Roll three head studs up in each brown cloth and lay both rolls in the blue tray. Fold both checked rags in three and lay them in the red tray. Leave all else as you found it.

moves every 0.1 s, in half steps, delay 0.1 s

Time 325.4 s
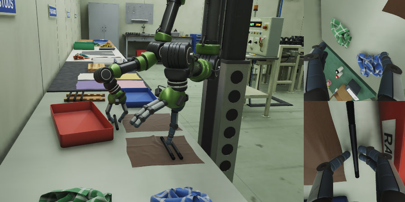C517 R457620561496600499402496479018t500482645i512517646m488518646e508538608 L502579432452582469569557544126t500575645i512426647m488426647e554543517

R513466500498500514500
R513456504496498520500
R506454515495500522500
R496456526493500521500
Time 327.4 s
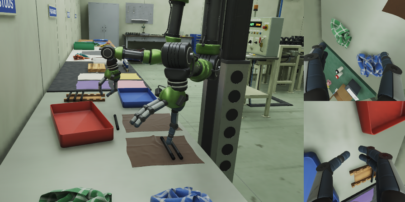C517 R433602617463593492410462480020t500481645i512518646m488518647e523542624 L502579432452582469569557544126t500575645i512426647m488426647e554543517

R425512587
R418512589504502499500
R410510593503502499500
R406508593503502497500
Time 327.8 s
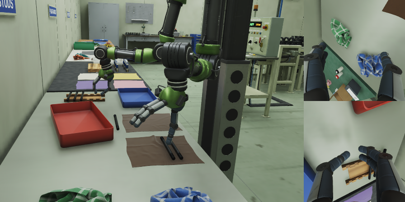C517 R421604630464593494409463481020t500481645i512518646m488518647e512541626 L502579432452582469569557544126t500575645i512426647m488426647e554543517

R403504596501502496500
R402498598502502494500
R402490600500502494500
R407484598500502494500
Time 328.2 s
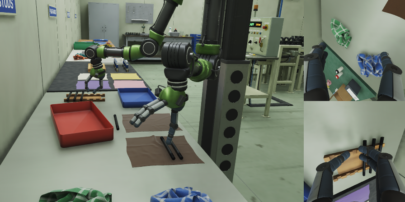C517 R406605644466594495408465481020t500481645i512518646m488518647e494535631 L502579432452582469569557544126t500575645i512426647m488426647e554543517

R424480584497502495500
R442480567
R467484542499500497500
R484488522
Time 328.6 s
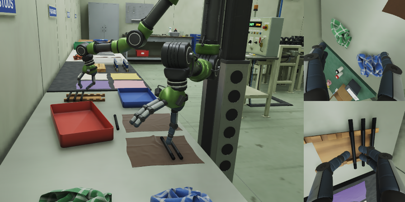C517 R392603659469595494407468483020t500481645i512518646m488518647e474522640 L502579432452582469569557544126t500575645i512426647m488426647e554543517

R496494507
R499496502
hold
hold
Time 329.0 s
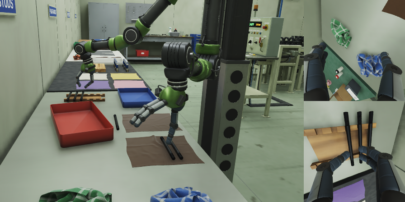C517 R391602661469595494407469482020t500481645i512518646m488518647e472520640 L502579432452582469569557544126t500575645i512426647m488426647e554543517

R503500499 L502500501
R503508499e496508499 L502510501e499510497
R503524499e496522501 L502524501e499526497
R503538499e497538501 L502540501e499542497
R502542501e497544501 L503544499e499546497
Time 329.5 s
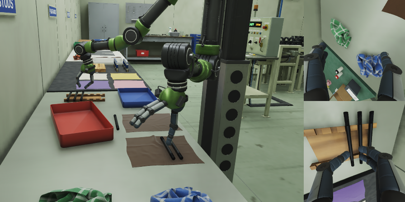C517 R390603661469595494407469482020t500481645i512518646m488518647e472521640 L502581432452582469569557544126t500575645i512426647m488426647e554544517

R502534501e497536501 L503534499e499538497
hold
hold
L502502501
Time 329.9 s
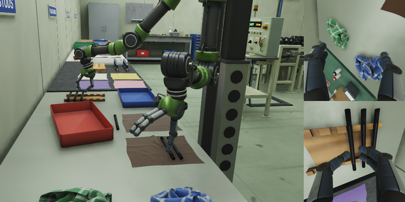C517 R390609661469595494407469482020t500481645i512518646m488518647e472528640 L502586432452582469569557544126t500575645i512426647m488426647e554550517

hold
hold
R501504498501502498500
R501510498
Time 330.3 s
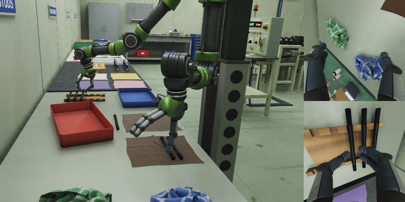C517 R390609661469595494407469482020t500481645i512518646m488518647e472528640 L502587432452582469569557544126t500575645i512426647m488426647e554550517

R498520499501502496500
R496526499501500496500
R494532500502500494500
R494534498500500494500
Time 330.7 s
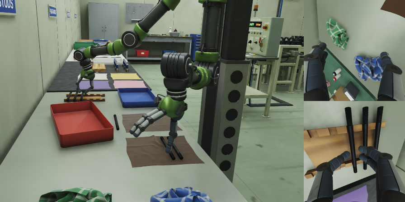C517 R390612661471596495406470483020t500481645i512518646m488518647e469525641 L502587432452582469569557544126t500575645i512426647m488426647e554550517

R497526497500500494500
R501518496e435418512
Re455442508
hold
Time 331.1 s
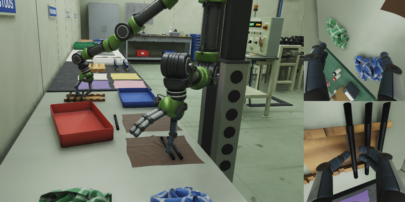C517 R389617660474596495405473483020t500481645i512518646m488518647e459514643 L502587432452582469569557544126t500575645i512426647m488426647e554550517

hold
hold
hold
R504496499
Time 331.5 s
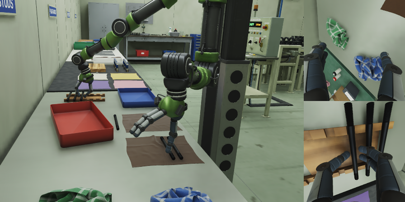C517 R389618660474597495405474483020t500481645i512518646m488518647e456510643 L502587432452582469569557544126t500575645i512426647m488426647e554550517

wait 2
R506498500t500504500i500495500m500495500e508512496
Re515520494
Rt500504500m500495500
R507498498t500504500i500495500m500495500
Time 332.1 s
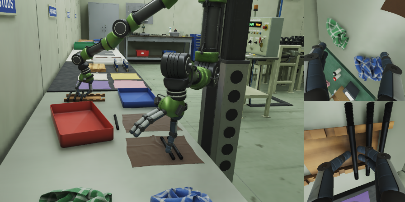C517 R389618660474597495405474483013t500484645i512514647m488514647e457512643 L502587432452582469569557544126t500575645i512426647m488426647e554550517

Rt500499500i500500501m500495500
Rt500507498i500495498m500494498
Rt500515493i500489495m500489495
Rt500522489i500483492m500484492
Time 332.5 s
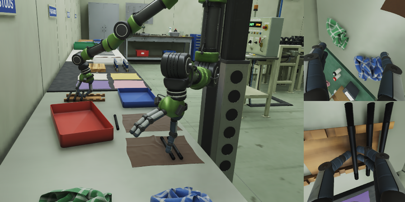C517 R389618660474597495405474483010t500486645i512513646m488512647e459514643 L502587432452582469569557544126t500575645i512426647m488426647e554550517

Rt500520490i500484493
Ri500483492m500483492
Ri500483493
hold
hold
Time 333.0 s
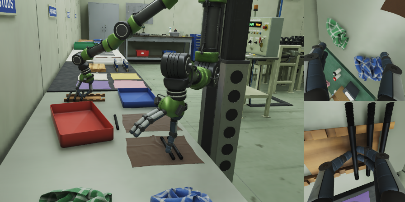C517 R389618660474597495405474483008t500487644i512512646m488512646e459514643 L502587432452582469569557544126t500575645i512426647m488426647e554550517

Rt500516493i500487494m500486494
Rt500506498i500495498m500495498
Rt500499500i500501500m500501500
Rt500499500i500501500m500501500
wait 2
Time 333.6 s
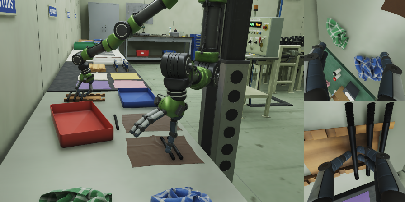C517 R389618660474597495405474483012t500485645i512514647m488514647e459514643 L502587432452582469569557544126t500575645i512426647m488426647e554550517

hold
R504502499e494496500 L503504499
R504504499e494498500 L503506499
Rt500501499e496500501
hold
Ri500499499m500499499 L502500501
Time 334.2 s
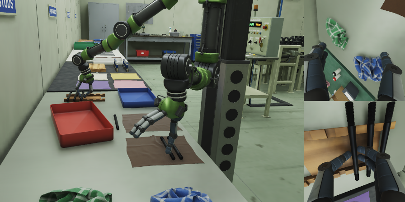C517 R389619660474597495405474483012t500485644i512514647m488514647e458514643 L502587432452582469569557544126t500575645i512426647m488426647e554551517

hold
hold
hold
Ri500498499m500497499
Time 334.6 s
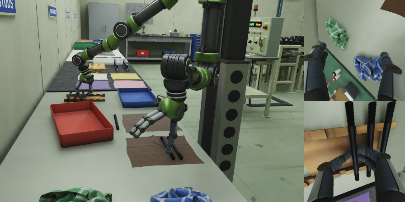C517 R389619660474597495405474483012t500485644i512514646m488514646e458514643 L502587432452582469569557544126t500575645i512426647m488426647e554551517

Rt500509497i500491497m500491497
Rt500516493i500486494m500485494
Rt500518492i500485494m500484494
Ri500485494
Ri500485494m500484493
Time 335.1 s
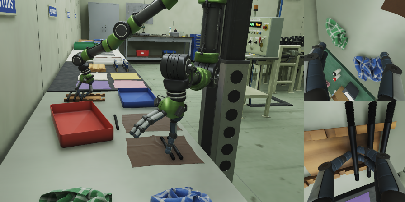C517 R389619660474597495405474483008t500487643i512513645m488512646e458514643 L502587432452582469569557544126t500575645i512426647m488426647e554551517

hold
hold
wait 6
R504490501
R506480500501500503500
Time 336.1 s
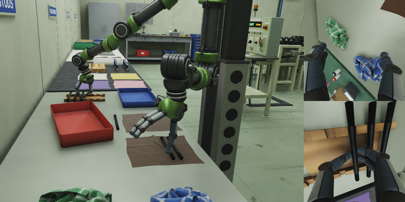C517 R389619660474597495405474483008t500487643i512513646m488512646e458514643 L502587432452582469569557544126t500575645i512426647m488426647e554551517

R510468501501500504500
R513458500500500506500
R516452501500500506500
R516450501500500506500
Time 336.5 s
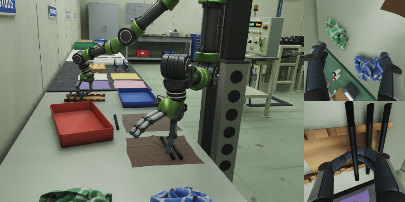C517 R390616661473596495405473483008t500487643i512512646m488512646e466523641 L502587432452582469569557544126t500575645i512426647m488426647e554551517

R515456501
R513466498499500504500
R518486483500500506500
R531508464501500509500
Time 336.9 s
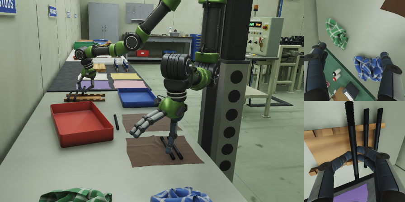C517 R392609661470595495406470483008t500487643i512512646m488512646e474530640 L502587432452582469569557544126t500575645i512426647m488426647e554551517

R554526433503498511500
R572534410504498514500
R589532397505496516500
R596524393504496518500
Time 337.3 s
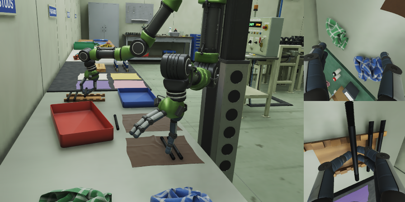C517 R398612653466594496408465482008t500487643i512512646m488512646e485538635 L502587432452582469569557544126t500575645i512426647m488426647e554551517

R602514397503496518500
R605502400501498517500
R605492406499498516500
R603484412499498516500
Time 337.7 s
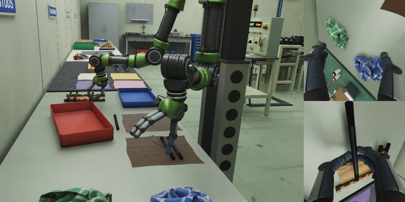C517 R413615636457590497412457479008t500487643i512512646m488512646e507548627 L502588432452582469569557544126t500575645i512426647m488426647e554551517

R601476417498498514500
R598470421498498514500
R594466426496498513500
R591464429494498513500
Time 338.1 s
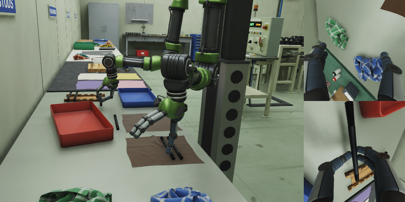C517 R428612623450586497416450479008t500487643i512512646m488512646e527551625 L502588432452582469569557544126t500575645i512426647m488426647e554551517

R585462433492498510500
R578462435493498508500
R573464440494498506500
R566468440492498506500
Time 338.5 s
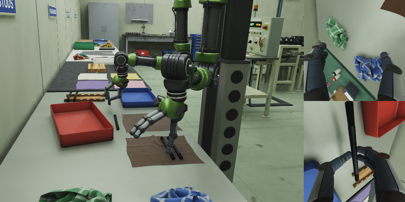C517 R441607612445583494419445480008t500487643i512512646m488512646e543550627 L502588432452582469569557544126t500575645i512426647m488426647e554551517

R561472442492498504500
R555476442492498504500
R549482440493498502500
R543488439492498499500
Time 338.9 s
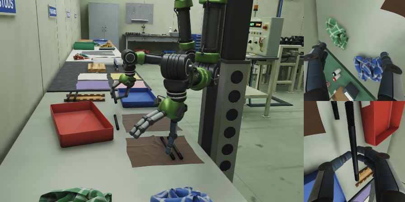C517 R451602602443581491421442481008t500487643i512512646m488512646e551548632 L502588432452582469569557544126t500575645i512426647m488426647e554551517

R538494435492500497500
R536498430493500496500
R536502423493500496500
R538504418496500494500
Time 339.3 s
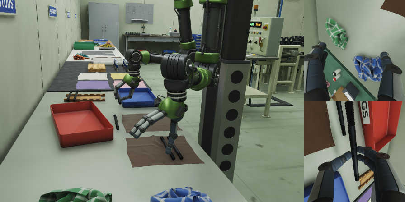C517 R457601592443581488421442483008t500487643i512512646m488512646e551548636 L502588432452582469569557544126t500575645i512426647m488426647e554551517

R540506412496502492500
R543506407496502492500
R549506402497502491500
R556508401499502489500
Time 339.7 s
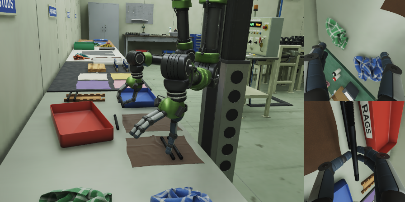C517 R463602578445583487419444485008t500487643i512512646m488512646e546549637 L502588432452582469569557544126t500575645i512426647m488426647e554551517

R561508398499502489500
R567508398500502487500
R572508397502502488500
R578508397502502486500
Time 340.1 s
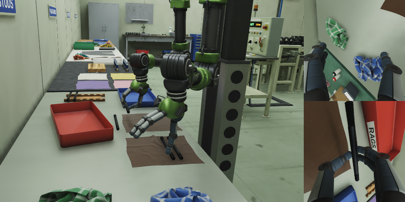C517 R473604561451586487415449486008t500487643i512512646m488512646e537550633 L502588432452582469569557544126t500575645i512426647m488426647e554551517

R584508397505500485500
R588506399505500485500
R591504402505498485500
R590502406506498483500
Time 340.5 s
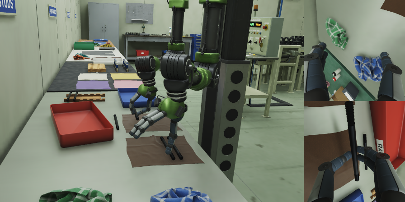C517 R485605544457590490411456486008t500487643i512512646m488512646e530551624 L502588432452582469569557544126t500575645i512426647m488426647e554551517

R589502409506496483500
R586500412508496484500
R579498414506496483500
R572498416506494481500
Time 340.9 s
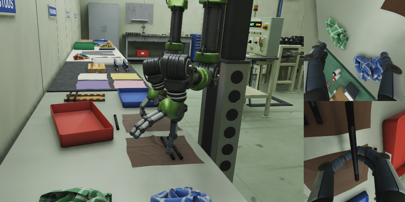C517 R497606532464593493409463483008t500487643i512512646m488512646e528550615 L502588432452582469569557544126t500575645i512426647m488426647e554551517

R564500416505494478500
R555504415503494478500
R553512410504496476500
R552522408505496472500
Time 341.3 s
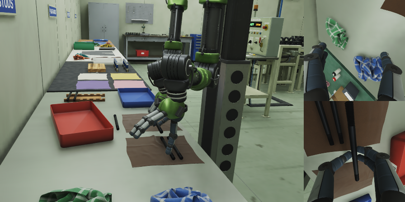C517 R508607518474596495406473479008t500487643i512512646m488512646e525548602 L502588432452582469569557544126t500575645i512426647m488426647e554551517

R555530404506498468500
R554530406507500466500
R547522421506502470500
R537512440504504476500
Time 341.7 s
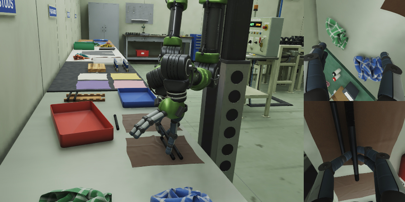C517 R518612502491600499403491477008t500487643i512512646m488512646e522539580 L502588432452582469569557544126t500575645i512426647m488426647e554551517

R525504464
R514500484
R508498496499500496500
hold
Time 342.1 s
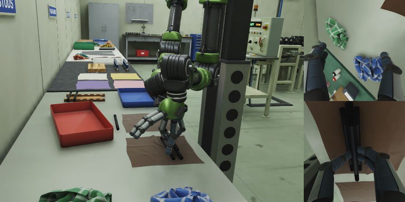C517 R521613495499600501402499479008t500487643i512512646m488512646e521535574 L502588432452582469569557544126t500575645i512426647m488426647e554551517

hold
R499498502
hold
R499504502
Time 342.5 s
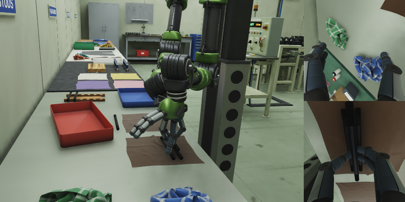C517 R522613495500600501402500479008t500487643i512512646m488512646e520534573 L502588432452582469569557544126t500575645i512426647m488426647e554551517

R501508503
R501512503
R501514504
R501516504497498501500
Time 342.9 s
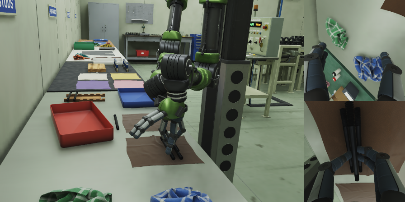C517 R521615495500600501402500479008t500487643i512512646m488512646e520534572 L502588432452582469569557544126t500575645i512426647m488426647e554551517

R501514504
R501510503
hold
hold
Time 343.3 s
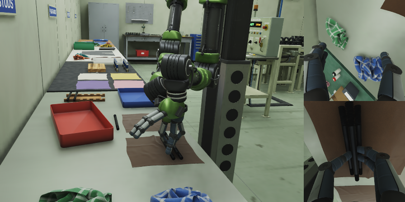C517 R521617495500600500402500478008t500487643i512512646m488512646e520534572 L502588432452582469569557544126t500575645i512426647m488426647e554551517

hold
hold
R503498503500502500500t500508497i500492497m500492497
Rt500500501i500499500m500499500
R505498504t500499500i500501500m500501500
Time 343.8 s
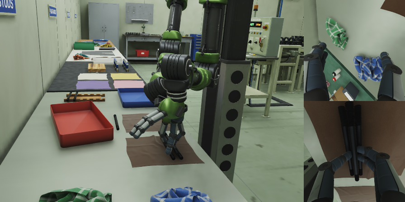C517 R521618495500600500402500479010t500486644i512513646m488513646e520534572 L502588432452582469569557544126t500575645i512426647m488426647e554551517

hold
hold
Ri500502500m500502500
Rt500498501m500503500
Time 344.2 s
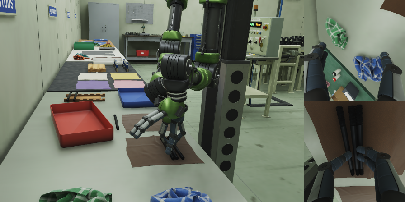C517 R522617495500600500402500479011t500486643i512514646m488514646e520534573 L502588432452582469569557544126t500575645i512426647m488426647e554551517

R501496504t500497501i500503500
R500488506501500503500t500497501
R499476508500500506500t500498501
R501468511499500508500i500501501
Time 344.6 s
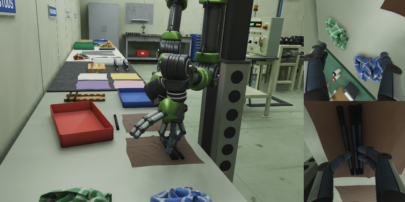C517 R522617496499600500402499479016t500483644i512516646m488516646e521534573 L502588432452582469569557544126t500575645i512426647m488426647e554551517

R501462511497500509500t500499501m500501501
R500462513496500511500
R500464513496500511500
R501472511
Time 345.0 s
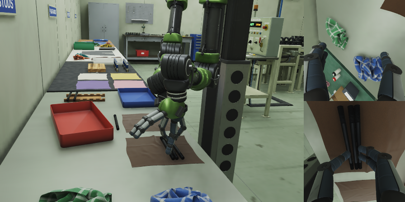C517 R521611497494600499402494479018t500482646i512517647m488517647e522537577 L502588432452582469569557544126t500575645i512426647m488426647e554551517

hold
hold
hold
hold
hold
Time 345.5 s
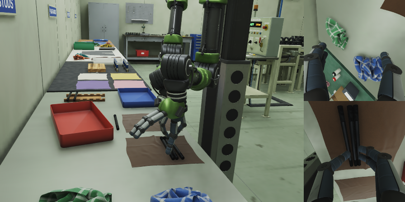C517 R521609498492600498403491479018t500482646i512517647m488517647e523539580 L502588432452582469569557544126t500575645i512426647m488426647e554551517

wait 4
R503500503 L501500503
Re501492498 Le500494500
Re499482496 Le501484503
R501500503e498470493 Le503474505
Re497458489 Le503464505
Re498448487 Le503456505
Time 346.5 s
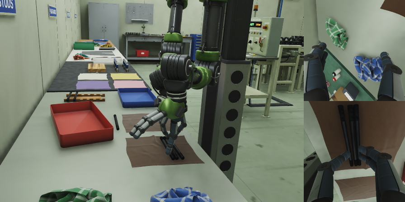C517 R521609498492600498403491479018t500482646i512517647m488517647e523535579 L502588432452582469569557544126t500575645i512426647m488426647e554548518

Re497440484 Le503450505
Re497434482 Le503446505
Re497432478 Le503446505
Re497432478 Le501448503
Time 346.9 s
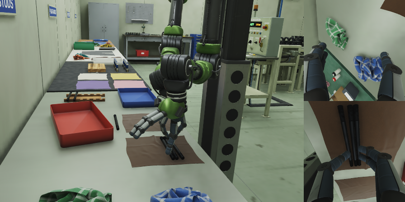C517 R521609498492600498403491479018t500482646i512517647m488517647e523529578 L502588432452582469569557544126t500575645i512426647m488426647e555542518

Re497436476 Le501452503
R501498503e497442478 Le500458500
R501496503e496452480 Le500466500
Re499466485 L501496503
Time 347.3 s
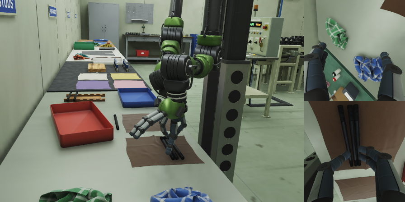C517 R521609498492600498403491479018t500482646i512517647m488517647e522517574 L502588432452582469569557544126t500575645i512426647m488426647e555533519

R501496503
hold
hold
hold
hold
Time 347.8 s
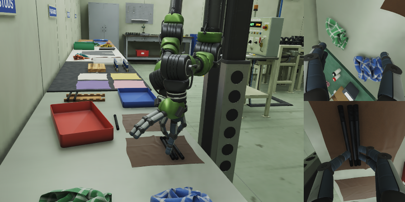C517 R521609498492600498403491479018t500482646i512517647m488517647e522514573 L502588432452582469569557544126t500575645i512426647m488426647e555531519

R501498504
R500498506 L501498504 B500501500
R499498508 L500498506 B499502500
R497498508 L499498510 B499504500
R497498509 L498498512 B499504500
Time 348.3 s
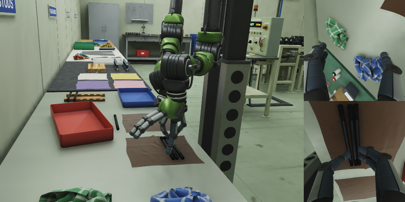C517 R521609498492600498403491479018t500482646i512517647m488517647e522515573 L502588432452582469569557544126t500575645i512426647m488426647e555531519

R496498511 L496498513 B499505500
R493498515 L493498515 B498506500
R492500518 L492498516 B498507500
R492498518 L494498519 B498507500
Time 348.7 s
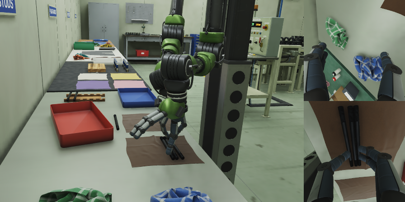C517 R522609498492600498403491479018t500482646i512517647m488517647e523516573 L502588431452582469569557544126t500575645i512426647m488426647e557531518

R491498520 L493498521 B498508500
R491498522 L490498524 B497509500
R489500526 L487498525 B497510500
R489500526 L489498526 B497510500
